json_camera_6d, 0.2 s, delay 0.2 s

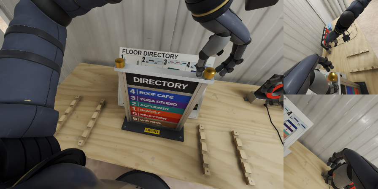R 431 4 401, 19 31 93, 16 -94 28, 24, tips 15 27 124, 24 66 125, 7 67 125, -10 40 67, -21 39 59. L 172 -59 292, 0 64 76, -98 14 -12, 42, tips 15 -18 124, 23 -75 125, 6 -75 125, -10 -41 60, -22 -40 55. Base. Head 23 50. Camera 543, 0 -65 -76
{"right": {"position": [0.431, 0.004, 0.401], "rotation": [-0.968, -0.098, 0.231, 0.163, -0.945, 0.284], "gripper": 0.024, "thumb": [0.015, 0.027, 0.124], "index": [0.024, 0.066, 0.125], "middle": [0.007, 0.067, 0.125], "ring": [-0.010, 0.040, 0.067], "little": [-0.021, 0.039, 0.059]}, "left": {"position": [0.172, -0.059, 0.292], "rotation": [0.184, 0.752, -0.633, -0.983, 0.140, -0.119], "gripper": 0.042, "thumb": [0.015, -0.018, 0.124], "index": [0.023, -0.075, 0.125], "middle": [0.006, -0.075, 0.125], "ring": [-0.010, -0.041, 0.060], "little": [-0.022, -0.040, 0.055]}, "base": [0.000, 0.000, 0.000], "head": [0.402, 0.868]}

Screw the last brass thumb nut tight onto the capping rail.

{"right": {"position": [0.431, 0.004, 0.401], "rotation": [-0.968, -0.098, 0.231, 0.163, -0.945, 0.284], "gripper": 0.024, "thumb": [0.015, 0.027, 0.124], "index": [0.024, 0.066, 0.125], "middle": [0.007, 0.067, 0.125], "ring": [-0.010, 0.039, 0.066], "little": [-0.021, 0.039, 0.059]}, "left": {"position": [0.172, -0.059, 0.290], "rotation": [0.261, 0.739, -0.622, -0.965, 0.199, -0.168], "gripper": 0.042, "thumb": [0.015, -0.018, 0.124], "index": [0.023, -0.075, 0.125], "middle": [0.006, -0.076, 0.125], "ring": [-0.010, -0.041, 0.064], "little": [-0.022, -0.040, 0.058]}, "base": [0.000, 0.000, 0.000], "head": [0.401, 0.868]}
